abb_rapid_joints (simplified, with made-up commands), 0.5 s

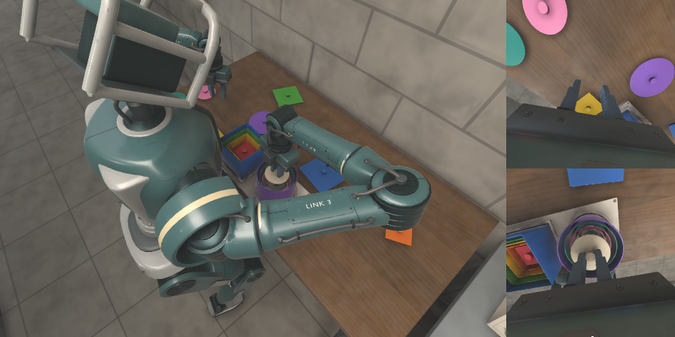R joints 103 27 -104 128 -85 77 90, 303 -58 136, -1 0 -100, 16 -99 0, 17. L joints 77 91 -83 131 -94 85 -99, 306 362 115, 0 0 -100, 66 -75 0, 37. Torso joints 377. Base. Camera 31 -425 811, 26 50 -83, 87 -49 -2
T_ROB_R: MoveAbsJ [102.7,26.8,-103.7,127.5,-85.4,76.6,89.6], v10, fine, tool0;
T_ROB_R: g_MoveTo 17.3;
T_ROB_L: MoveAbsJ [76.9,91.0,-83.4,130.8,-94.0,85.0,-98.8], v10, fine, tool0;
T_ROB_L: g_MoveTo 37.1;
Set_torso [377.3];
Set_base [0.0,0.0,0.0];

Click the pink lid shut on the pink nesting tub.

T_ROB_R: MoveAbsJ [101.0,26.5,-105.3,127.4,-88.2,75.5,90.2], v40, fine, tool0;
T_ROB_R: g_MoveTo 12.3;
T_ROB_L: MoveAbsJ [77.5,99.9,-89.7,114.3,-93.4,78.1,-114.5], v300, fine, tool0;
Set_torso [376.5];
Set_base [0.0,-0.1,0.0];
